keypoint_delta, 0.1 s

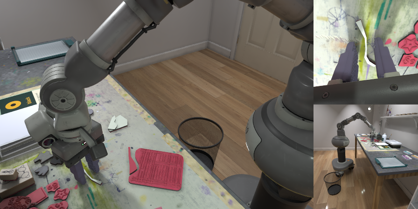R -164 441 356, 0 100 0, -59 0 -81, 29. Camera 1215, -1 58 81, 100 1 0

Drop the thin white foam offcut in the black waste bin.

R500505500500500500500500500
